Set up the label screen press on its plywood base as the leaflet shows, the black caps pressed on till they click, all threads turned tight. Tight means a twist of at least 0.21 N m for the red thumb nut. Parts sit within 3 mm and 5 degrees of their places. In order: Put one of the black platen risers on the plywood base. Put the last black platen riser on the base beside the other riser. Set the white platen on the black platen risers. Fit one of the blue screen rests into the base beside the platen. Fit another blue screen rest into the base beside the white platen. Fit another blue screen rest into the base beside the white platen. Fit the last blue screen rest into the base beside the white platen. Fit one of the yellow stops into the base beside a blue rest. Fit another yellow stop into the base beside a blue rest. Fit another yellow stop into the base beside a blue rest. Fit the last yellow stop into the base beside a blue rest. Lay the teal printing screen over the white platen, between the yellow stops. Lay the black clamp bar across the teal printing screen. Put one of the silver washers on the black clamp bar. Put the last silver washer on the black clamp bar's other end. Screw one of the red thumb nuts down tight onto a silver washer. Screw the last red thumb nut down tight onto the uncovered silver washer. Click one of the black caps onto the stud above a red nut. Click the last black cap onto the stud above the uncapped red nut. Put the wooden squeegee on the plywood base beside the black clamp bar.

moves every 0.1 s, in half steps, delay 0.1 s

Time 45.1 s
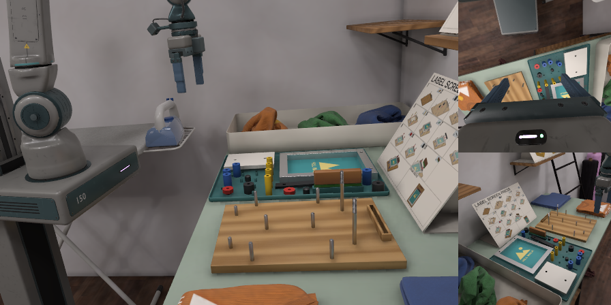C519 R472539502501600500530499595110e391448493

hold
B502500504
B507500514
B513500529
B519501544
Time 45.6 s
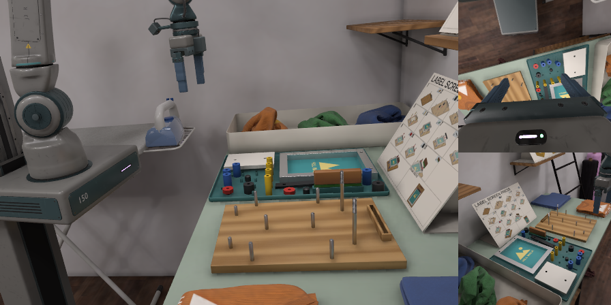C519 R474539504501600500528499596110e392448493

R500500503 B525501556
R500500503 B529502564
B532502569
B533502573
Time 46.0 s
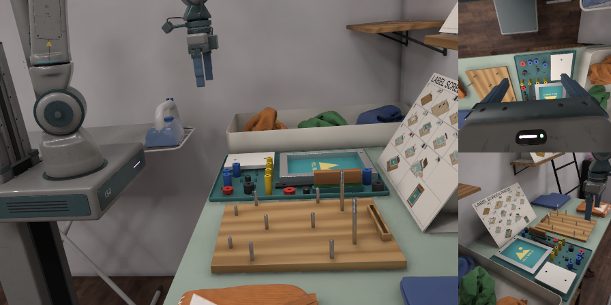C519 R482539521501600501511499599110e402448495

B533502573
B532502572
B530502567
B527502558
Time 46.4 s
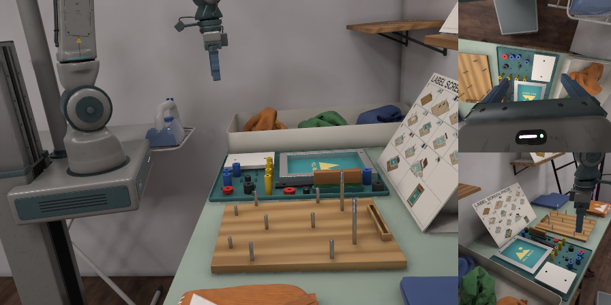C519 R488539544500600501489499599110e415448501

B522501547
B516501534
B510501521
hold
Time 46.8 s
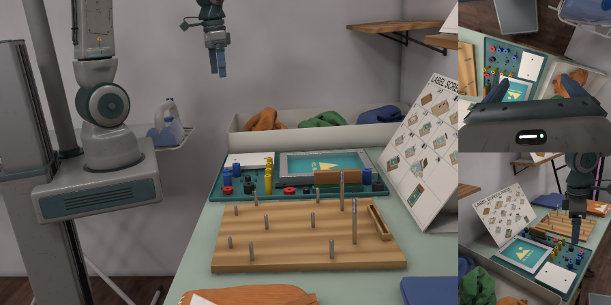C519 R489539558500600501475500597110e424448506

R500500497
hold
hold
hold
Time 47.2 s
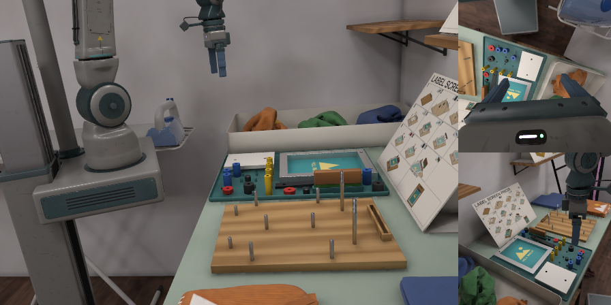C519 R489539558500600501475499597110e424448507

hold
R503498497500500500460 B500500500
R516496488500500500460
R534496474500500500460
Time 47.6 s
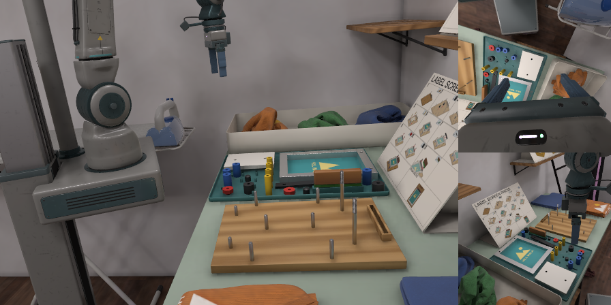C519 R490539557500600501475500597092e424448507

R555516455500500500465
R573540442
R581554435
R584556432
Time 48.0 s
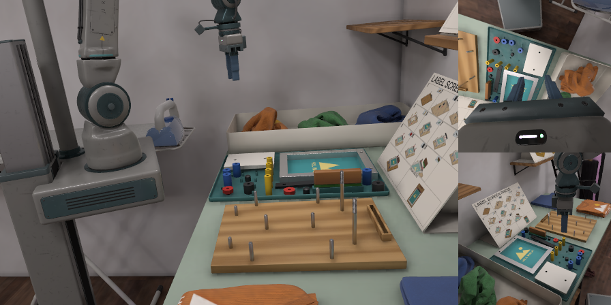C519 R503544547500600501475499597042e430449508

R585554431500500500500
R585554431
R585554434
R585554434
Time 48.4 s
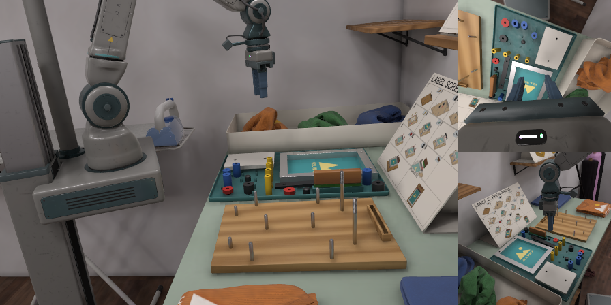C519 R521556532500600501475499597042e445453512

R585554431
R584554432
R585554434
R585554434
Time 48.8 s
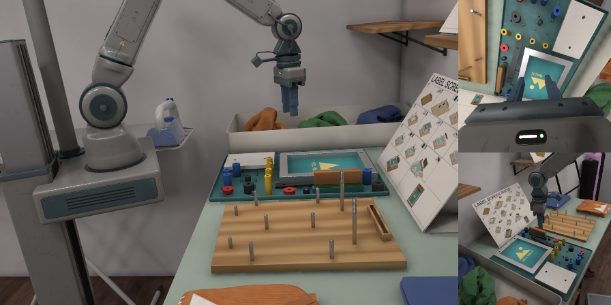C519 R540568517500600500475500597042e463461512

R584556432
R584554432
R585554434501500498500
R586554432
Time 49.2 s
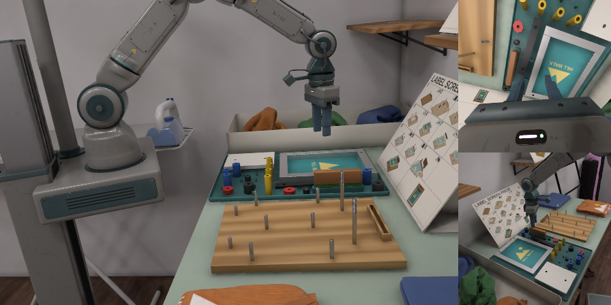C519 R559580502500600500475500597042e481474507

R586554432
R585554434
R580552437
R573550442
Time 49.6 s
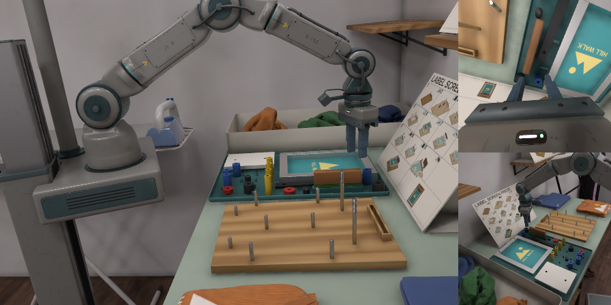C519 R577593487500600501475499597042e496494499

R551544460
R527536481
R510520495
R503510500
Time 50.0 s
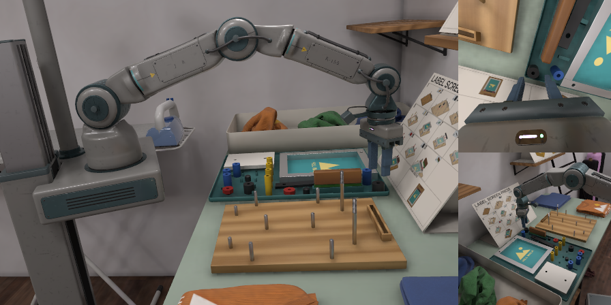C519 R586602480500600501475499597042e505512493

hold
R500500500
hold
hold
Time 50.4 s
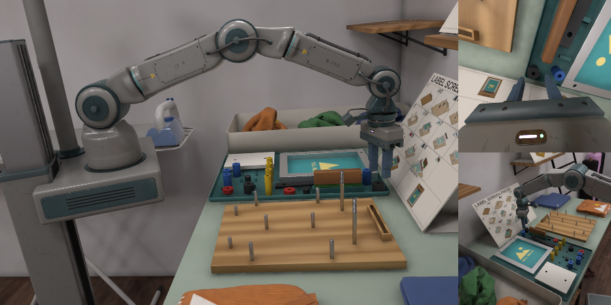C519 R587602480500600501475499597042e505513492

R497520497
R494540495
R495542496
R498530499
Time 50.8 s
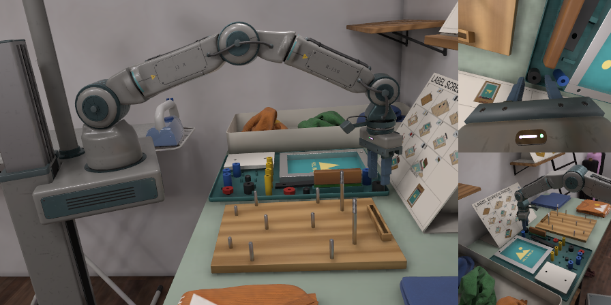C519 R586608479500600501475500597042e505514492

R500518500
R500508500
R500502500
hold
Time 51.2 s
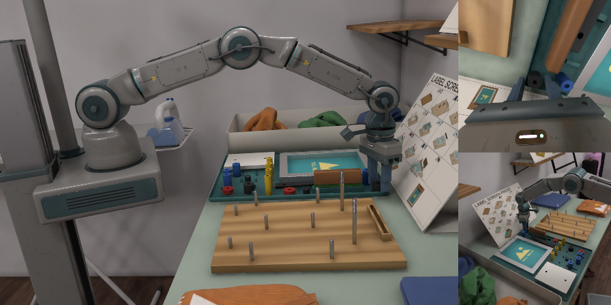C519 R586611479500600501475500597042e506517492

R500500500498500499460
R500500500498500499460
R500500500500500500472
R500500500
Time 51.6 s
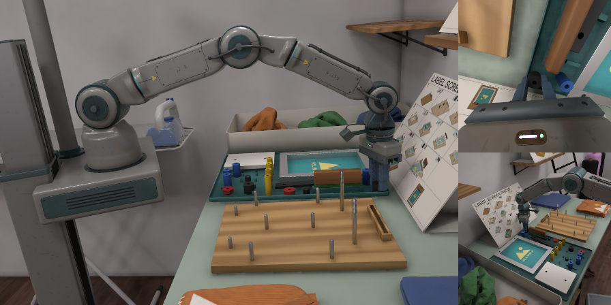C519 R586611479501600500475500597027e506516492

hold
hold
R500470500
R500438500
R496406499
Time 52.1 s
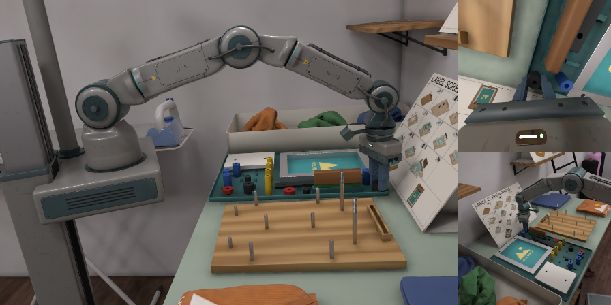C519 R586609479501600500475500597027e506515492

R490392494
R471392475
R446408455
R425440437
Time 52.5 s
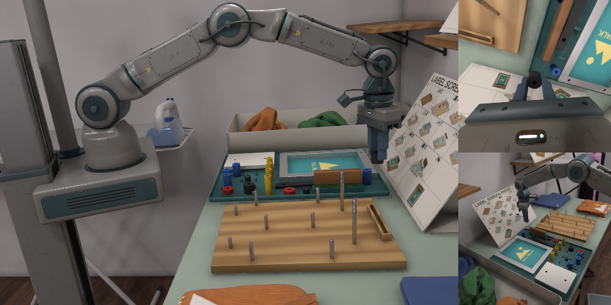C519 R583588477501600500475500597027e500501492

R412470425
R407490421
R406494420
R404496421
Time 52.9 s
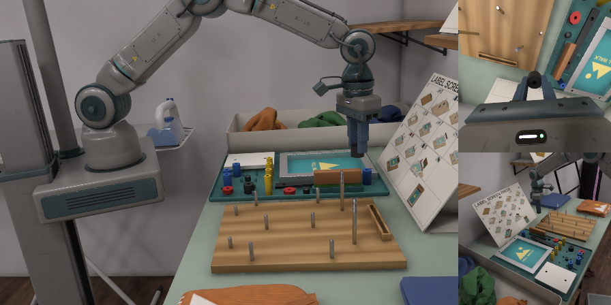C519 R565579461501600500475500597027e488483485

R406498420
R410514424
R419532431
R442550451
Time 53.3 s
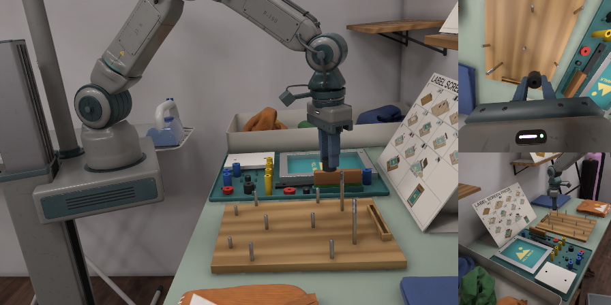C519 R544580444501600500475500597027e477474477

R464560471
R483558485
R494546495e520520496
R498530499
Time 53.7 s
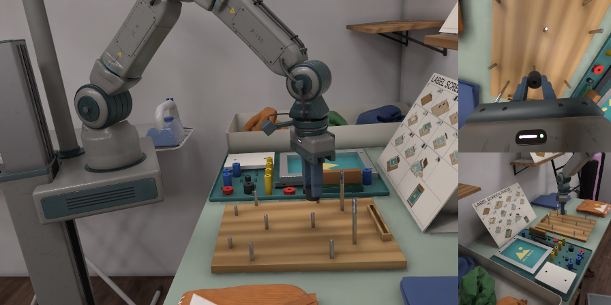C519 R535591436501600500475500597027e477476472

R502516501
R502508501
hold
hold
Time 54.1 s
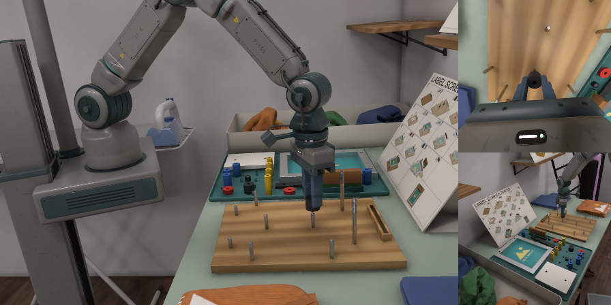C519 R535596436501600500475500597027e480478472

hold
R498508499
R497516500500498500500
R499520502
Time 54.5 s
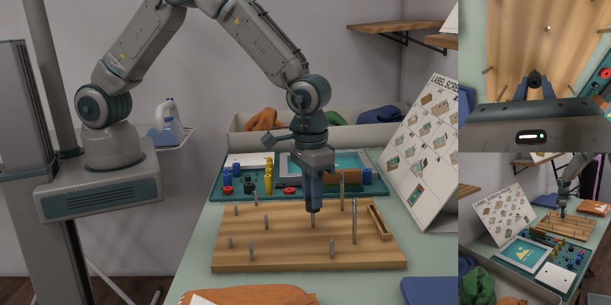C519 R535598436501600500475500597027e480479472

R500520500
R500522500
R500526500
R500532500
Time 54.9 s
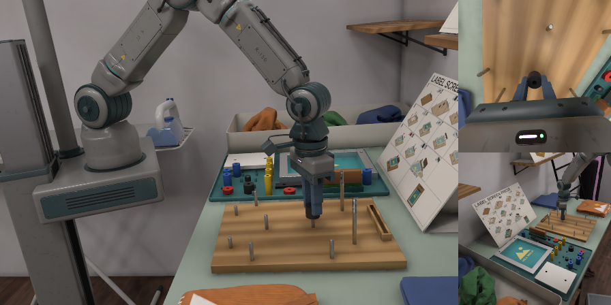C519 R535601436501600500474500597027e482481471

R500534500
R500534500
R500534500
R500532500
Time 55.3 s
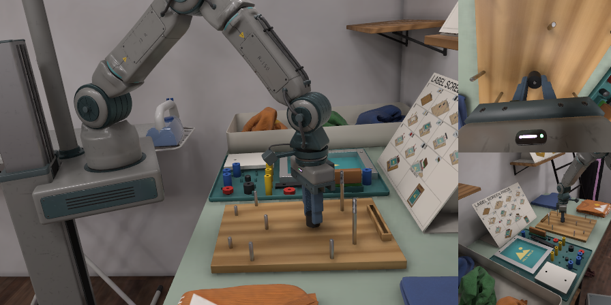C519 R535606436501600500474500597027e484483469

R500526500
R500524500
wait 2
R500512500
R500502500500500500512
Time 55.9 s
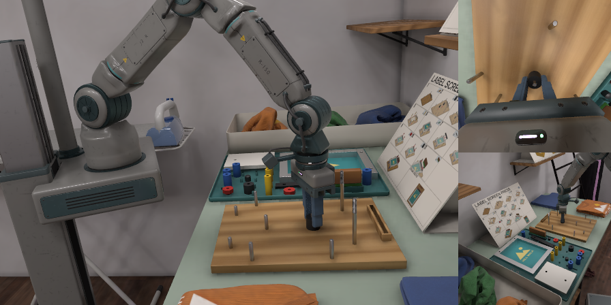C519 R535607436501600500474500597027e484485469

R500500500
hold
R500498500
R500492500
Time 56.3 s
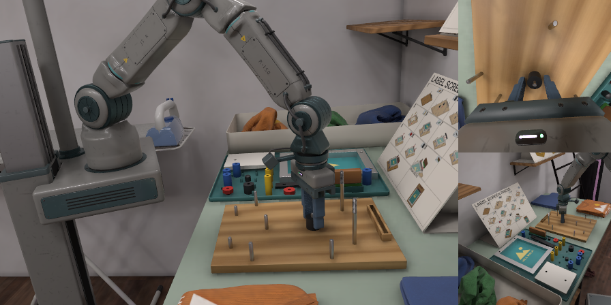C519 R535608436501600500474500597039e484484469

R499466502
R495442509500496500503
R479448542500478500500
R460472579499458502500
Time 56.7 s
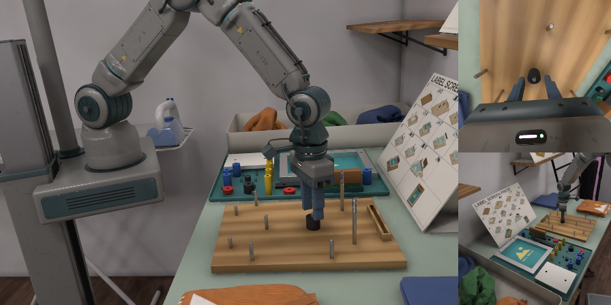C519 R535601436501600500473500596042e481480471

R448488601499444502500
R443492610500438500500
R441494613500436500500
R439496614502438501500
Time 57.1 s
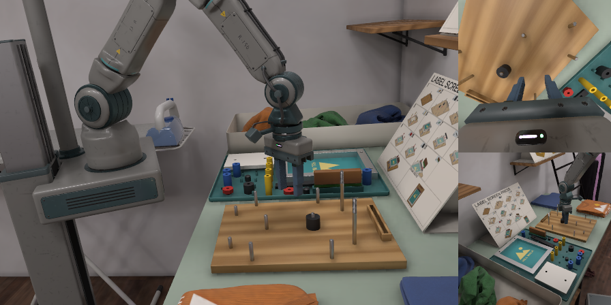C519 R524596457501600499439501579042e472469479

R441496616502438501500
R443498613500438500500
R445502608500440500500
R450510600502444501500
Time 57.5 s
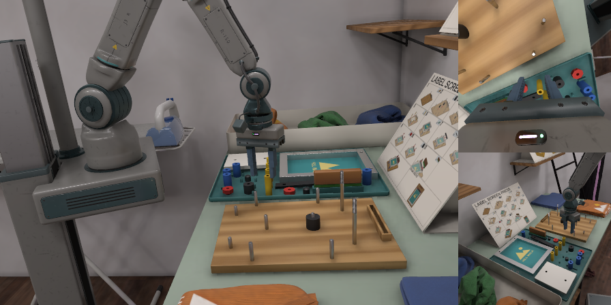C519 R511596482501600499409501542042e465462488

R465526567502462501500
R482536532500482500500
R495530512
R500514503
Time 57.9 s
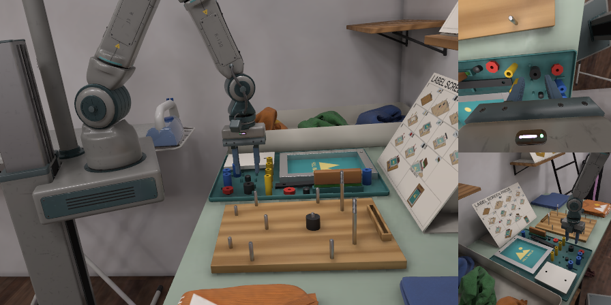C519 R503601497501600500401501513042e466462494

hold
hold
hold
R500522500
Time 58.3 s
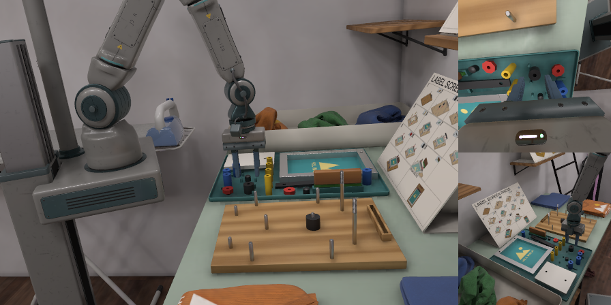C519 R503602498501600500401501513042e467463494

R500544500
R502542501
R502528501
R498516499500500500500
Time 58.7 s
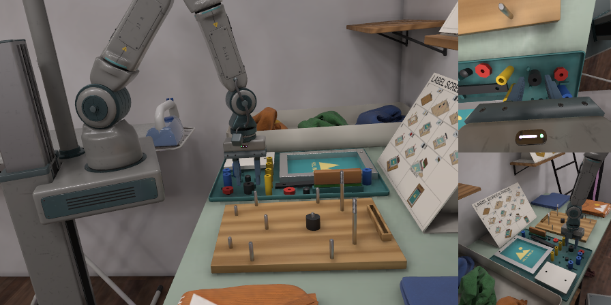C519 R503609498501600500401501513042e473467495

R500508500
R500504500
hold
hold
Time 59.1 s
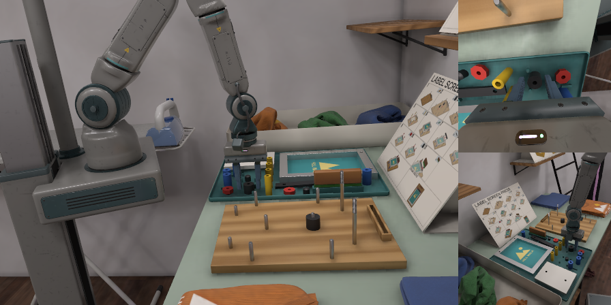C519 R503612498501600500401501513042e475469495

R500498500500500500460
R500498500500500500460
R500500500500500500463
hold
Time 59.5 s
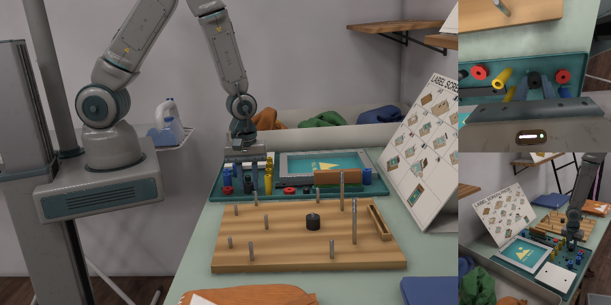C519 R503611498501600500401501513027e475469495

hold
hold
R500472497
R501442493
R502418470500502500500
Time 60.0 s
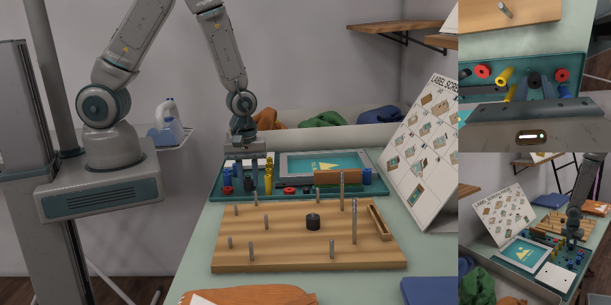C519 R503607497501600500401501513027e473467494

R506414444500504500500
R510438413500508500500
R511470390502510501500
R516492379502510501500
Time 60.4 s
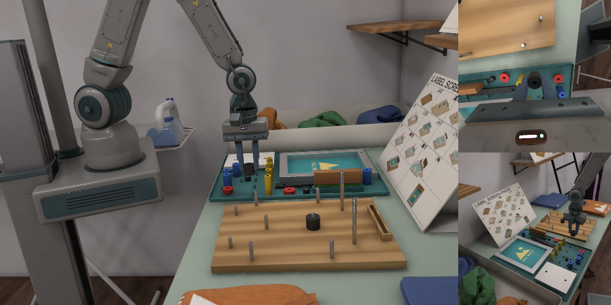C519 R505592483501600500402501517027e459459487

R515500377500510500500e507514450
R512502380497510500500e510518453
R513502386497510500500e507520450
R512504399498508499500e507520453
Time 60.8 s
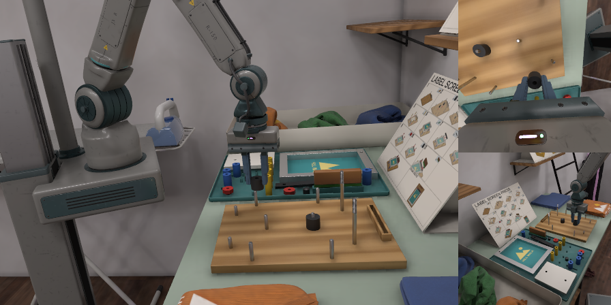C519 R508592456500600500403500525027e459461475

R509504417500506500500
R508508443500506500500
R505514464
R503516481
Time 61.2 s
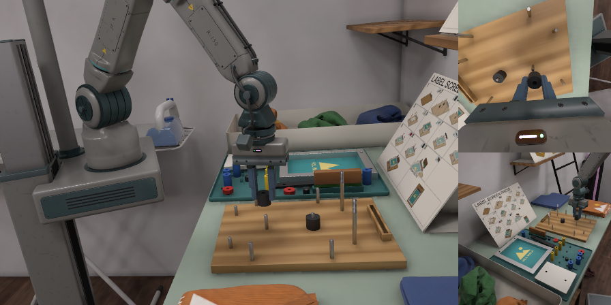C519 R510594440500600500404500529027e461465466

R501514493
R498508499
R499504502
R500502500
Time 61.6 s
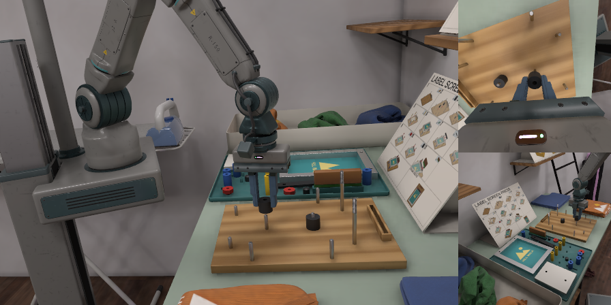C519 R510596438500600500404500529027e462467464

hold
hold
hold
R499508502
R499516502500502500500
